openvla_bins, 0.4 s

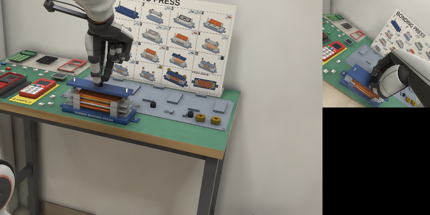R -170 -89 1106, -11 89 44, 21 -41 89, 17, tips 22 44 176, 34 82 178, 9 82 178, -14 61 79, -31 60 72. Base. Camera 523, 9 -90 -43

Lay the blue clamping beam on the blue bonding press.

128 129 129 128 128 128 4 128 128 128 128 128 128 128 127 127 128 128 128 128 128 128 128 128 128
